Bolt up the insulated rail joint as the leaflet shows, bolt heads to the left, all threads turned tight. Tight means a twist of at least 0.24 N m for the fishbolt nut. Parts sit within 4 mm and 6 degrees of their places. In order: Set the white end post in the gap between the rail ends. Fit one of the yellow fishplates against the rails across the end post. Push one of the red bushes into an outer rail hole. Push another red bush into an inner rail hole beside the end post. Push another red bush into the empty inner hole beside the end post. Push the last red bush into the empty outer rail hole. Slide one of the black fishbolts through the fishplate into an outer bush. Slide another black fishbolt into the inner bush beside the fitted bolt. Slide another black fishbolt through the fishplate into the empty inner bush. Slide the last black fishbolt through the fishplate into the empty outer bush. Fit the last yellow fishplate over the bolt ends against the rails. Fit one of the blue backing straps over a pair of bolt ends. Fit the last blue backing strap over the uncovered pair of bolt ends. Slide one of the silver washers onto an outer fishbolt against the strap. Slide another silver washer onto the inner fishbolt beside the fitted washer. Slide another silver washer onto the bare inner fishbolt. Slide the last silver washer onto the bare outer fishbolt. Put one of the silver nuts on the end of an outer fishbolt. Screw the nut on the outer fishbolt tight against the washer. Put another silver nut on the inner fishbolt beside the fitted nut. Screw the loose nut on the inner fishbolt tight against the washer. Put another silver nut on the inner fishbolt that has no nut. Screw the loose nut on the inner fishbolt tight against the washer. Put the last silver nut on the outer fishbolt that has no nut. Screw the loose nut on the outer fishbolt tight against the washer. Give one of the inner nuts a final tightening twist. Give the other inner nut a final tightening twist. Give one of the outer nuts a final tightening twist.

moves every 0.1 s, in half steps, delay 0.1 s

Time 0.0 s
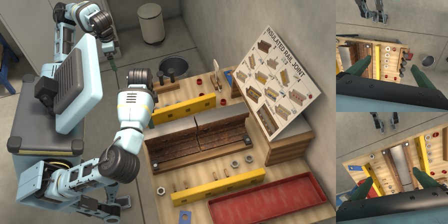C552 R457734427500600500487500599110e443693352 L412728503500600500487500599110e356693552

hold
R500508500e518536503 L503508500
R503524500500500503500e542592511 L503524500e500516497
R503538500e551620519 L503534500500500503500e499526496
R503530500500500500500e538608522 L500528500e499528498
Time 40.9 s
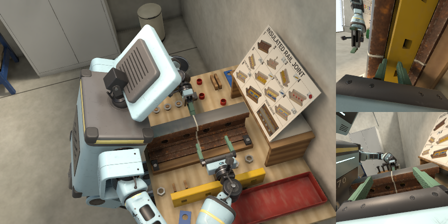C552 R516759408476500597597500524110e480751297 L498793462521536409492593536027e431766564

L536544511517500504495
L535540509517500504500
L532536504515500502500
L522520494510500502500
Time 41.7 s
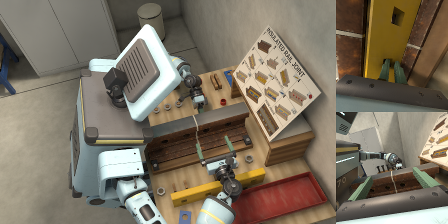C552 R516759408475500597597500525110e480750297 L510805461519552417489586551014e443765559

L494500490
L492498491
L492498491
L492498491
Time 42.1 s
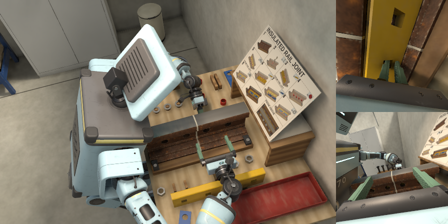C552 R516759409475500597597500525110e480750297 L509805460519552417488585551015e443765559

L494500490
hold
hold
L492500494
L489500496
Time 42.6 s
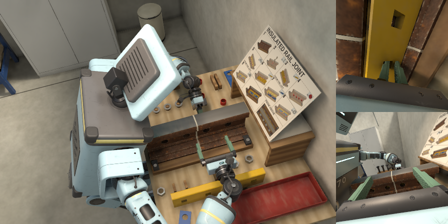C552 R516759409476500597597500524110e480750297 L509805460520552417488585551014e443764559

hold
L488500495
hold
hold
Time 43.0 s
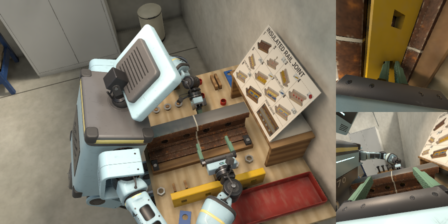C552 R516759408476500597597500524110e480750297 L508805460520552417488585551014e442765559

L492500497
hold
L493500498
L497500503
L501500510
L500500524
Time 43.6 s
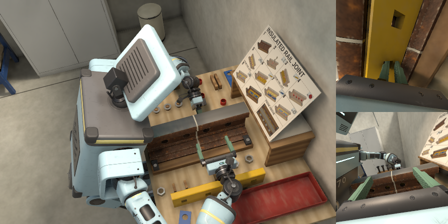C552 R516759408476500597597500524110e480750297 L508805460519552417488586551014e442765559

L495500531
L494500521
hold
L500500500
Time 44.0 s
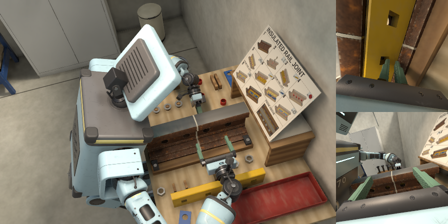C552 R516759408475500597597500525110e480750297 L507805465519552417488586550014e439765561

hold
L500498506
L501486531507498499500e489476512
L505476557516498500507e483458520
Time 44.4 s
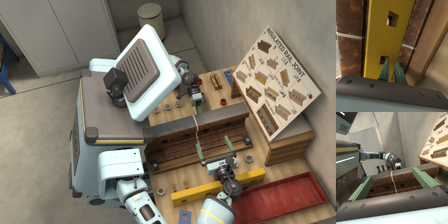C552 R516759408476500597597500524110e480750297 L507805466519552417488585551014e438765561

L521482567533496501500
L540496564547494502513
L551500562552492502500
L551502562554492501508
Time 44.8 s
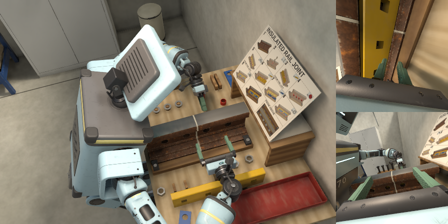C552 R516759408476500597597500524110e480750297 L513802480522573435486569571029e439754563

L550500563554492501500
L548500564555492502508
L548498564557492501500e547452469
L547500563554492501505e549458465
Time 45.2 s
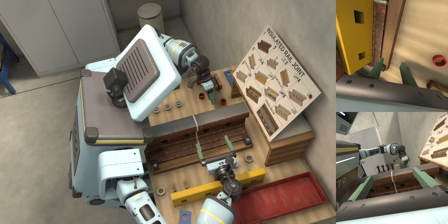C552 R516759408476500597597500524110e480750297 L524802494524592471481534592045e449745559

L547508560551492501500e549472462
L543522553544494502500e544484462
L528512532526496499500e529494475
L509506511e511498491
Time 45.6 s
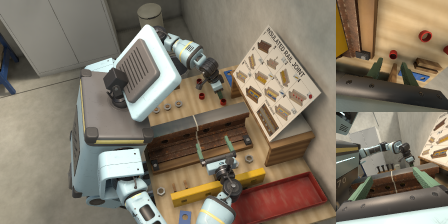C552 R516759408476500597597500524110e480750297 L534804507525597505476501597050e459738551

L498506501501500502500
hold
hold
hold
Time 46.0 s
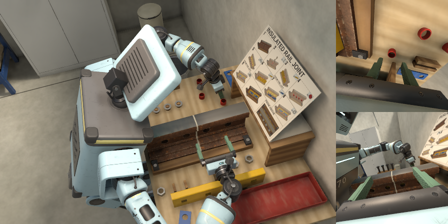C552 R516759408476500597597500524110e480750297 L535805507525597507475500597050e460738550

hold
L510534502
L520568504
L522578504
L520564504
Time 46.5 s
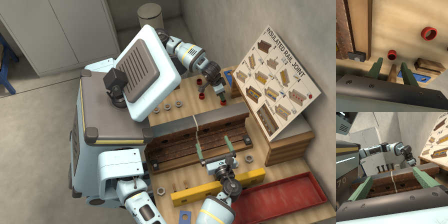C552 R516759408476500597597500524110e480750297 L537812508525597507475500597050e462742548

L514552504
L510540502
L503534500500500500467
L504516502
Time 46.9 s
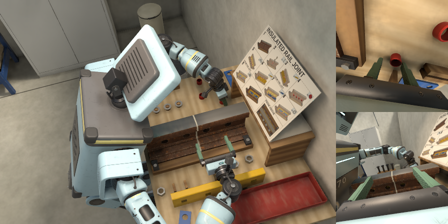C552 R515759408475500597597500525110e480750297 L540823508525597507475500597050e464748545

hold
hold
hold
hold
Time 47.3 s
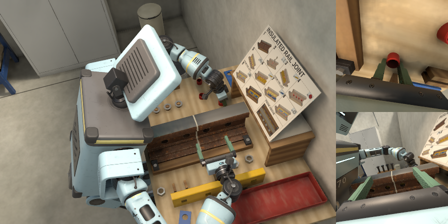C552 R516759408475500597597500525110e480750297 L540825508525597507475500597031e465749545

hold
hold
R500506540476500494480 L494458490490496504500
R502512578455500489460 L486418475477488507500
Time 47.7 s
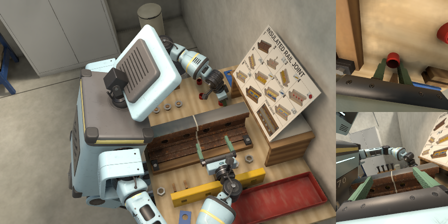C552 R516759408476500597597500524110e480750297 L540825508525597507475500597031e465749545

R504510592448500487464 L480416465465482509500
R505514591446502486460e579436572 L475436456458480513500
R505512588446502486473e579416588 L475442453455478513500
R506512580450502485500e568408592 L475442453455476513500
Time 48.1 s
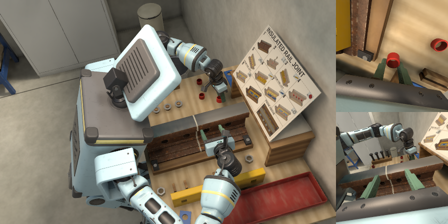C552 R517762427477537590597500525061e495742309 L536809501519597486463520591031e461744549

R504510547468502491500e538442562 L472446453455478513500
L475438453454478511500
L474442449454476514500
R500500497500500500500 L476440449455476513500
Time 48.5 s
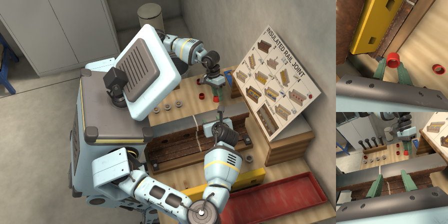C552 R518763438481559579597500524049e504730321 L530796491515589457446544572031e455745554

L476444452455478513500e470506521
L475444453455478513500
L474444449455478513500
L472448447454476511500
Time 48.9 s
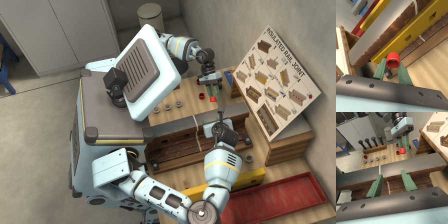C552 R518763438481559579597499524049e504730321 L525783480517572433430557544031e450746558

L472448447454476511500
L471450448455478513500
L472450450455478513500
L475452447457478511500
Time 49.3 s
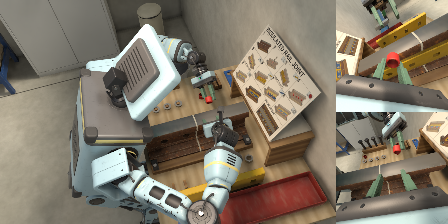C552 R518763438481559579597500524049e504730321 L518772468524548416420559510031e443751562

L483458432461480510500e502506499
L492466424470484508500e523492490
L498480449483492505500e524494487
L500494482e509498495
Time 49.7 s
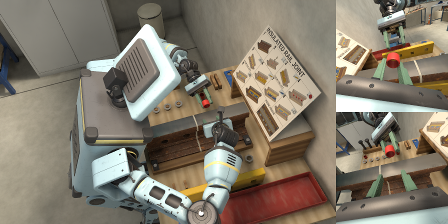C552 R518764438481559579597500524049e504730321 L514763454535525410416551482031e443752562

hold
hold
hold
hold
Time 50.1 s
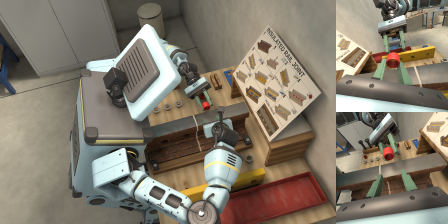C552 R518764438481559579597500524049e504730321 L514762452535523409415549480031e444752561

L503498500507498478500
L504498502514496458500
L504496502516496451500
L504496502517498453500
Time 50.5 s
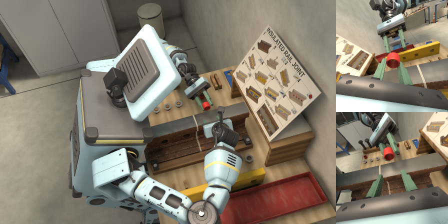C552 R518764438481559579597500524049e504730321 L514762452540521411425563481031e444751561

L504496502514498458500
L504496502512498465500e503460500
L503496500512498468500
L502494499514498464500e512404489
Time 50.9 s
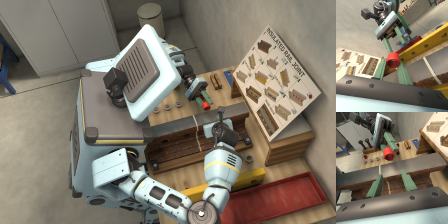C552 R518764438481559579597500524049e504730321 L515761452547517414449585488031e443746562

L500494500513498460500
L503496503511496470500
L501502502505498488500
hold
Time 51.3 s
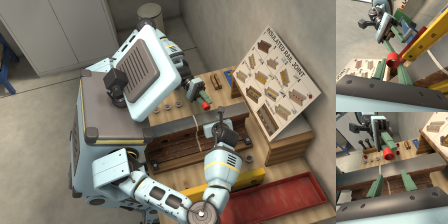C552 R518763437481559579597500524049e504730321 L515760452553511416473596495031e445730560

L500502500500500500500
L500500500
hold
R496496517
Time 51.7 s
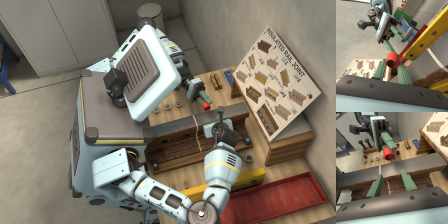C552 R518763438481559579597500524049e504730321 L516760453553511416474596496031e445730560

R492490539
R488488547
R490492540
R492498531
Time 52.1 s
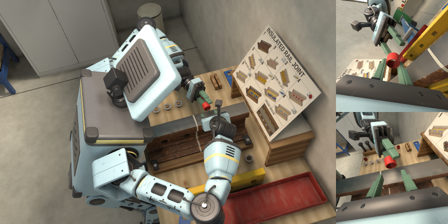C552 R516762445481559578597500524049e507728327 L516760453553511416474596496031e445730560

R494500527
R497500518
hold
R498500501
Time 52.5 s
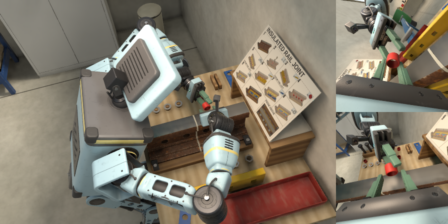C552 R515761450481559579597500524049e509726332 L516760453553511416474596496031e445730560

R499500498500500500469
hold
R500500500
hold
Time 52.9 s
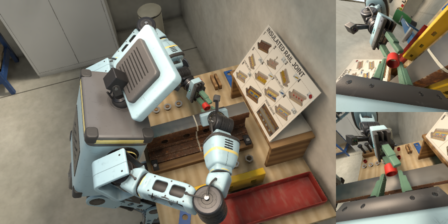C552 R515761450481559579597499524032e509726332 L515760452553511416474596496031e445730560

hold
hold
L503500500500500500523
hold
hold
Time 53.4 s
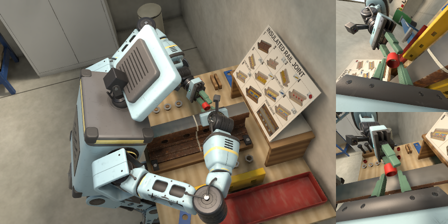C552 R515761450481559579597499524032e509726332 L516760452553511416474596496040e445730560

hold
R505502490 L497500505
R521512457e487514467 L483496526e466512522
R531520433e478524448 L473494542
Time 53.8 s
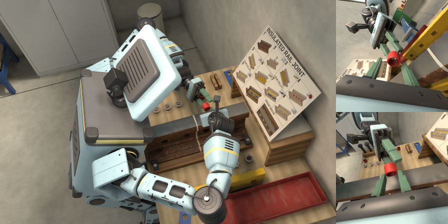C552 R516762448481559578597499524032e509727331 L515760453553511416474596496054e445731560

R520514450 L481496530e456534525
L494500511501500502500e479534510
Le493532504
Le494532502
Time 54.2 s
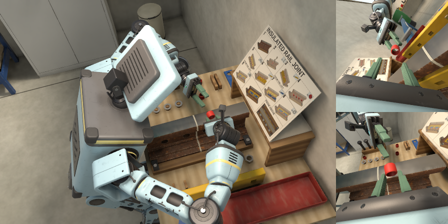C552 R519764440481559579597500524032e505730324 L512759459553511416474596496054e437737565

R500500500 L501500502500500500496e493530501
R511510488 L496492517505498503500
R524526476 L489484536514500509500
R530532471 L484476546518502511500e452528518
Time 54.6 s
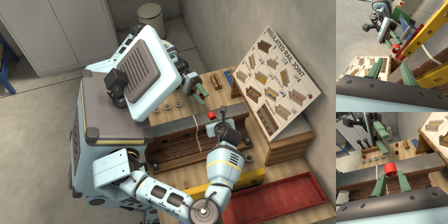C552 R521766438481559579597499524032e505731323 L512758461554515417472596499050e434742566

R533536468 L479478552519504513500
R545552469 L484488570529502518500
R557570471 L488504590538502522500
R558580497 L495532603542502527500
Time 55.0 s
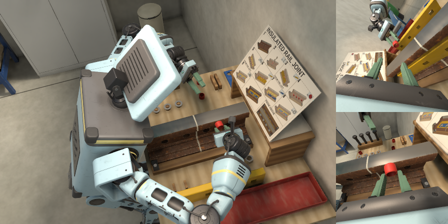C552 R529776432481559578597500524032e504737321 L508755475549537421461590518050e425744570

R551584527 L498562608543502528500e486482502
R542582554 L503576609543502528500
R534576563 L503578609542500527500
R519568558 L501578608545500527500
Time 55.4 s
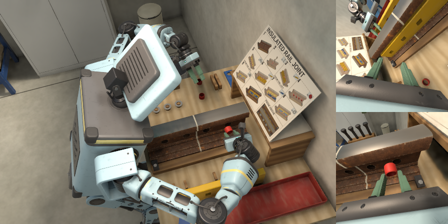C552 R540794438480559578597500525032e509747329 L508768499538569438445571545050e420740571

R504554544e514524543 L501574608545502527500
R498532523e507510523 L501574608545502527500
R499510508 L501576611545500527500
L501574611545500527500
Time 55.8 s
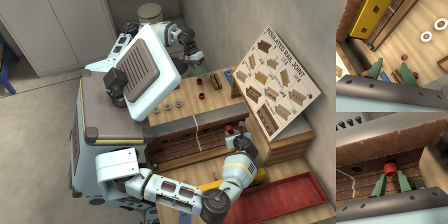C552 R541804446481559578597500524032e513753339 L509784522521591464435541564050e424740570

L501574611545500527500e538494488
L500578601542500524500
R500500500501500502500 L501578587537502521500
L501556552522502513500
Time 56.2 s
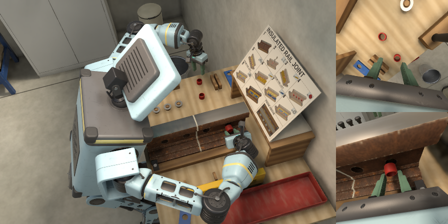C552 R541804446481559578597500524032e513753339 L509799545503600493430507571050e431740568

L503522519508500503500
hold
R499500498
hold
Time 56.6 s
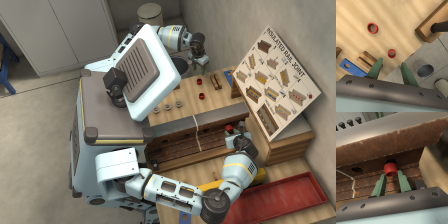C552 R541804446480559579597500524032e513753339 L509804550500600500430500572050e434741566

hold
hold
L502500499
hold
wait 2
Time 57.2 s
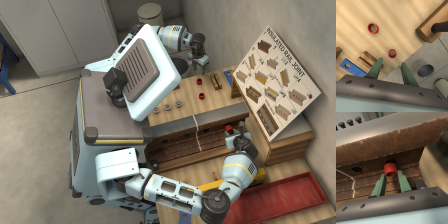C552 R541804446480559579597500524032e513753339 L509804549500600500430500572050e434741566

R502504511 L501534502
R503508521 L503566500
R500508524 L503574500
R497502521 L503560500
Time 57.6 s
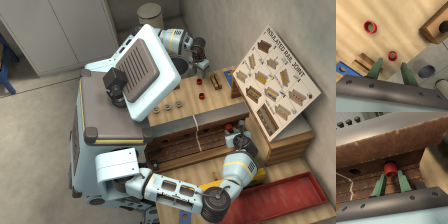C552 R541805449480559579597500524032e513754342 L510813549500600500431500572050e435744566

R498500513 L500550500
L500540500
L498524501
hold
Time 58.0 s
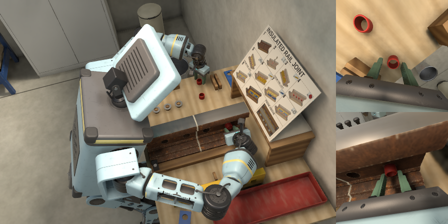C552 R541805451480558579597500524032e514754344 L510823549500600500431500572050e436749565

L500500500
L500500500501500502467
L500500500
hold
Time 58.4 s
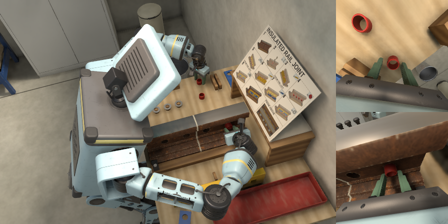C552 R541805451481558579597500524032e514754344 L510824549499600500431499572042e437749565

hold
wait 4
L498498501
hold
hold
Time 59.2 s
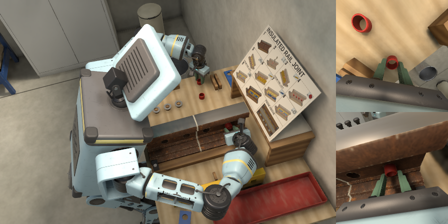C552 R541805451481558579597500524032e514754344 L510824550499600500431499572032e437749565

hold
R495502512 L500460476489500496500
R493502525 L501422449478500493500
R493498522 L502418424465500491500e479478510
R496498511500500500510 L502436402455500489500e481490509
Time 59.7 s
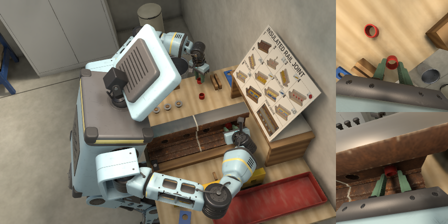C552 R541805453480559579597500524032e514754345 L510815544502600492431507572032e434747566

R497500505500500500508 L504444393450500488500e483500507
L503444391448500487500e484506506
L503440391448500487500e486508505
L504440393448500487500
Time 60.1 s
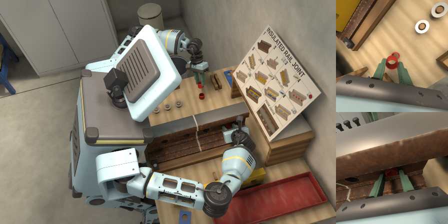C552 R540805455480559578597500524039e515754346 L510802522510591459433537564032e430746568

L503438394448500487500
R502498499 L501438395448500487500
R504498489 L503438397448500487500
R507500478 L504438395448500487500
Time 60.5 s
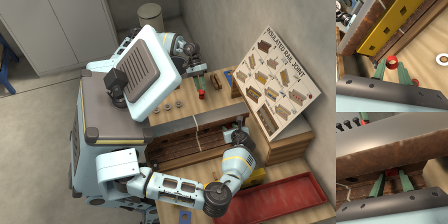C552 R540805455480559578597500524039e515754346 L510788499518568428438564545032e429749568

R512502484 L503438397448498487500e512528492
R516500497 L501436398448498487500
R508500509 L501436401450500488500
R500502516 L501438401451500487500
